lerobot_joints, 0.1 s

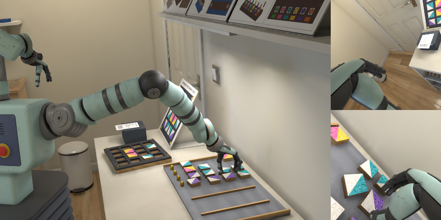R joints -22 116 -30 88 68 -21 102, 295 -727 50, 0 -1 -100, 46 -89 1, 41, tips 13 12 105, 18 66 106, 3 66 106. L joints 146 59 -97 118 126 -88 113, 402 54 379, 0 0 -100, -100 0 0, 81, tips 13 10 103, 18 -89 104, 3 -90 105. Torso joints 255. Base. Camera -1067 -868 717, 92 25 -29, 24 -97 -8
{"right_j1.pos": -22.2, "right_j2.pos": 116.2, "right_j3.pos": -30.3, "right_j4.pos": 87.7, "right_j5.pos": 67.7, "right_j6.pos": -21.0, "right_j7.pos": 101.9, "right_grip.pos": 51, "right_thumb_x.pos": 12.8, "right_thumb_y.pos": 12.0, "right_thumb_z.pos": 104.5, "right_index_x.pos": 17.9, "right_index_y.pos": 65.8, "right_index_z.pos": 105.6, "right_middle_x.pos": 3.3, "right_middle_y.pos": 66.4, "right_middle_z.pos": 105.7, "left_j1.pos": 145.6, "left_j2.pos": 59.2, "left_j3.pos": -97.4, "left_j4.pos": 118.4, "left_j5.pos": 126.4, "left_j6.pos": -88.3, "left_j7.pos": 112.9, "left_grip.pos": 100, "left_thumb_x.pos": 12.7, "left_thumb_y.pos": 10.3, "left_thumb_z.pos": 103.3, "left_index_x.pos": 17.8, "left_index_y.pos": -89.0, "left_index_z.pos": 104.3, "left_middle_x.pos": 3.4, "left_middle_y.pos": -89.5, "left_middle_z.pos": 105.2, "t1.pos": 255.1, "forward.pos": 0.0, "left.pos": 0.0, "turn_left.pos": 0.0}

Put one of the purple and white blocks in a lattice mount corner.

{"right_j1.pos": -22.2, "right_j2.pos": 116.0, "right_j3.pos": -30.3, "right_j4.pos": 87.8, "right_j5.pos": 67.5, "right_j6.pos": -21.2, "right_j7.pos": 102.1, "right_grip.pos": 51, "right_thumb_x.pos": 12.9, "right_thumb_y.pos": 12.1, "right_thumb_z.pos": 104.5, "right_index_x.pos": 17.9, "right_index_y.pos": 65.9, "right_index_z.pos": 105.6, "right_middle_x.pos": 3.3, "right_middle_y.pos": 65.7, "right_middle_z.pos": 105.7, "left_j1.pos": 145.6, "left_j2.pos": 59.2, "left_j3.pos": -97.4, "left_j4.pos": 118.4, "left_j5.pos": 126.4, "left_j6.pos": -88.3, "left_j7.pos": 112.9, "left_grip.pos": 100, "left_thumb_x.pos": 12.7, "left_thumb_y.pos": 10.3, "left_thumb_z.pos": 103.3, "left_index_x.pos": 17.8, "left_index_y.pos": -89.0, "left_index_z.pos": 104.3, "left_middle_x.pos": 3.4, "left_middle_y.pos": -89.5, "left_middle_z.pos": 105.2, "t1.pos": 255.1, "forward.pos": -0.1, "left.pos": -0.1, "turn_left.pos": 0.0}
